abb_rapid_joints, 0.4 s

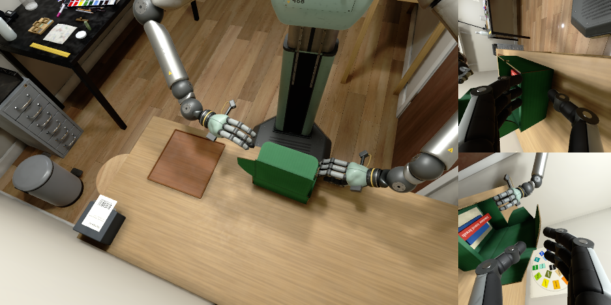R joints 48 65 -90 105 11 35 71, 504 -118 1040, 31 95 -5, 25 -3 97, 29, tips 0 -24 145, 23 23 146, 0 23 146, -23 23 146. L joints 59 51 -94 82 -38 38 24, 480 147 882, -11 -82 -55, 8 55 -83, 42, tips 0 31 145, 23 -29 146, 0 -29 146, -23 -28 146. Torso joints 840. Base. Camera 915 12 1774, -43 -22 -88, -29 95 -9
T_ROB_R: MoveAbsJ [47.8,65.5,-89.6,104.5,11.4,34.6,71.0], vmax, fine, tool0;
T_ROB_R: g_MoveTo 29.1;
T_ROB_R: Set_thumb [0.0,-23.7,144.5];
T_ROB_R: Set_index [23.0,22.8,146.3];
T_ROB_R: Set_middle [0.0,23.1,146.1];
T_ROB_R: Set_ring [-23.0,23.0,146.3];
T_ROB_L: MoveAbsJ [59.2,51.0,-93.9,81.8,-38.2,38.1,23.9], vmax, fine, tool0;
T_ROB_L: g_MoveTo 42.1;
T_ROB_L: Set_thumb [0.0,31.3,144.5];
T_ROB_L: Set_index [23.0,-28.6,146.2];
T_ROB_L: Set_middle [0.0,-28.5,146.3];
T_ROB_L: Set_ring [-23.0,-28.4,146.4];
Set_torso [840.0];
Set_base [0.0,0.0,0.0];

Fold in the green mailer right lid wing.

T_ROB_R: MoveAbsJ [47.9,65.2,-89.5,104.3,11.4,34.7,70.9], vmax, fine, tool0;
T_ROB_R: g_MoveTo 64.7;
T_ROB_R: Set_thumb [0.0,-44.3,144.6];
T_ROB_R: Set_index [23.0,41.1,146.5];
T_ROB_R: Set_middle [0.0,40.9,146.2];
T_ROB_R: Set_ring [-23.0,40.8,146.4];
T_ROB_L: MoveAbsJ [59.0,50.6,-94.3,81.7,-38.4,36.8,23.9], vmax, fine, tool0;
T_ROB_L: g_MoveTo 27.2;
T_ROB_L: Set_thumb [0.0,30.9,144.4];
T_ROB_L: Set_index [23.0,-18.2,144.3];
T_ROB_L: Set_middle [0.0,-19.6,145.1];
T_ROB_L: Set_ring [-23.0,-22.3,145.6];
Set_base [0.0,0.1,0.0];
